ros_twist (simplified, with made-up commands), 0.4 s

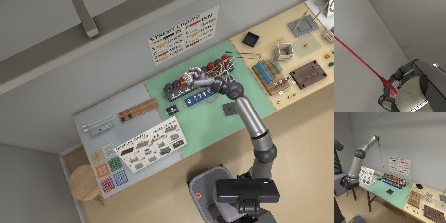R 599 -52 796, 99 8 7, -8 100 0, 0, tips 15 30 89, 16 47 91, 5 38 53, -9 36 47. Base. Camera 221 141 1687, 28 -4 -96, -45 -89 -9

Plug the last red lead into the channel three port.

twist: {linear: {x: 0.000, y: 0.000, z: 0.000}, angular: {x: 0.00, y: 0.00, z: 0.00}}
gripper: {position: 0.000}
thumb: {thumb_x: 0.000, thumb_y: 0.000, thumb_z: 0.000}
index: {index_x: 0.000, index_y: 0.000, index_z: 0.000}
middle: {middle_x: 0.000, middle_y: 0.000, middle_z: 0.000}
ring: {ring_x: 0.000, ring_y: 0.000, ring_z: 0.000}
cmd_vel: {linear: {x: 0.000, y: 0.000}, angular: {z: 0.000}}
